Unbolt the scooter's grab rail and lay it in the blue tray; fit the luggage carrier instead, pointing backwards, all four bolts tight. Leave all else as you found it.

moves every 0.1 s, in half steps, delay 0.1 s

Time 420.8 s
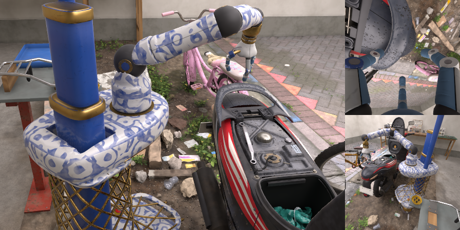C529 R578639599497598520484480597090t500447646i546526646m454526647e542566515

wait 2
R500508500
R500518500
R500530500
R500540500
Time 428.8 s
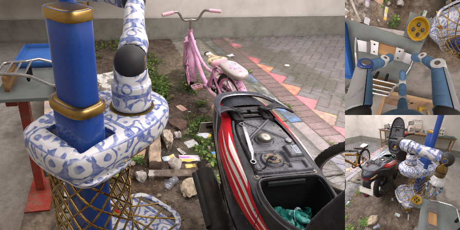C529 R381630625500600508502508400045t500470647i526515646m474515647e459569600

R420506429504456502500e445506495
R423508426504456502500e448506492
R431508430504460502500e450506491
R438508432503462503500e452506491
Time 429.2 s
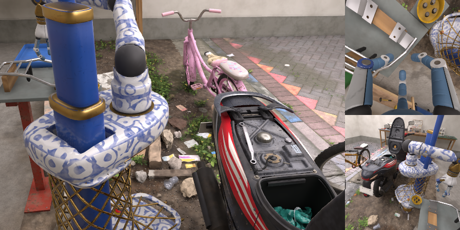C529 R364632609497599510534511407045t500470647i526515646m474515647e447570599

R445508434503464503500e460506490
R451508437503466503500e462506490
R457508442503470503500e467508492
R464510446501474502500
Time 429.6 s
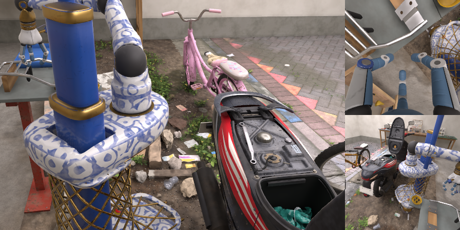C529 R352634596493599511556513419045t500470647i526515646m474515647e438571596

R477508464501482502500
R490504485
R500500497
hold
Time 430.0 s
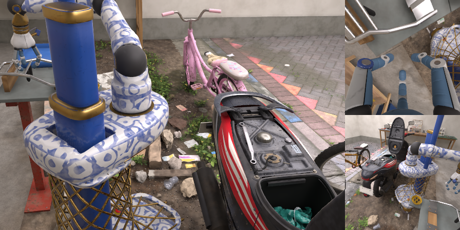C529 R349635591491599511563514423045t500470647i526515646m474515647e435572595

Rt500499500i501501500m499500500
R509494516498508501500t500493500i506504500m494503500
R524486537498518501500t500488500i510506500m489506500
R537484552500526500500t500484500i514508500m486508500
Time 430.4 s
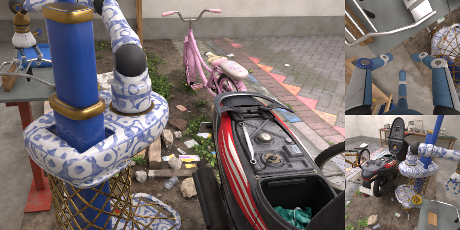C529 R353633596491599511556514418061t500461647i533519647m467519647e438571596

R541488557499530498500t500484500i515509500m485509500e532494509
R547488563499534498500e536498511
R553490568500538500500e540494510
R562490568502540499500e546490508
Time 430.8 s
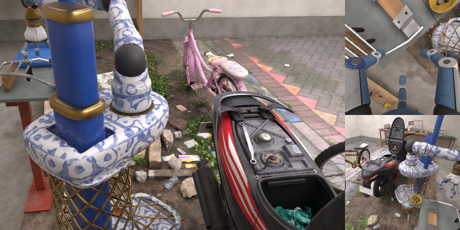C529 R362631608495599512535513407088t500448647i545526647m455526647e447569598

R566490570500540497500e548490506
R572492570499542498500e552492505
R579494569500544500500e556492504
R587494570500546500500e559490501
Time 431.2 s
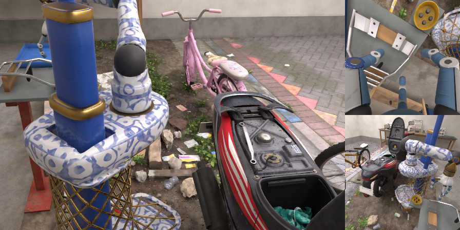C529 R378630624499599513504513401089t500448647i546527647m455526647e458568600

R591494569499548498500e558492500
R600494570499550498500e561492497
R606496564500552500500e564492495
R613498561502554499500e566492491
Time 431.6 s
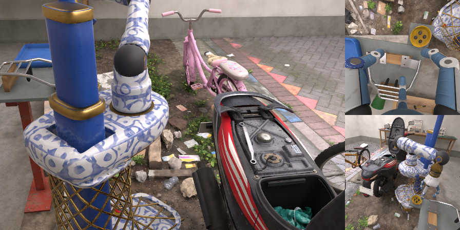C529 R399628638503599512467512406089t500448647i546527646m455526647e472566599

R618498557500554497500e563492488
R624498551499554498500e565492483
R627500546500554500500e568494481
R633504541500556500500e568494478
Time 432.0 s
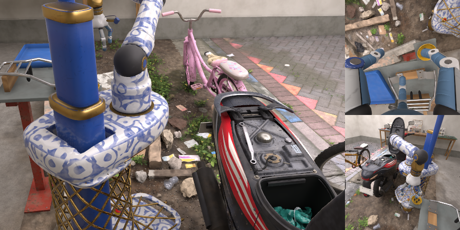C529 R426628649507599509433512427089t500448647i546527646m455526647e487565596

R638504534499558498500e566494475
R637504524499556498500e563496472
R642506517500558500500e565498468
R644508510500558500500e564498463
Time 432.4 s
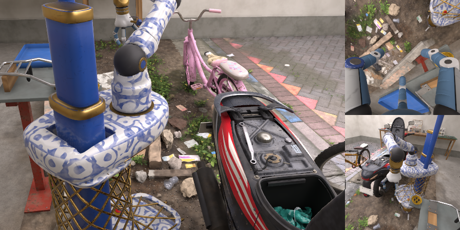C529 R457630655510599505408511462089t500448647i546527646m454526647e502564589

R643510503499556498500e559498462
R644512495499556498500e558498460
R643512488500556500500e556498457
R640512479500556500500e554502456
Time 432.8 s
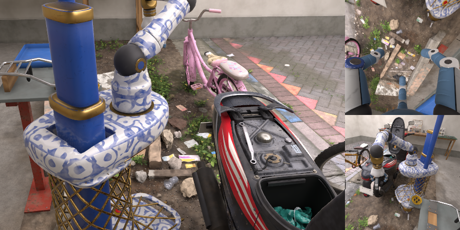C529 R488632654510599500401510504089t500448647i546527646m455526647e515563581

R638514473500556500500e550502454
R633516467499554498500e546504455
R629516460499552498500e543504452
R627516454500550500500e542504451
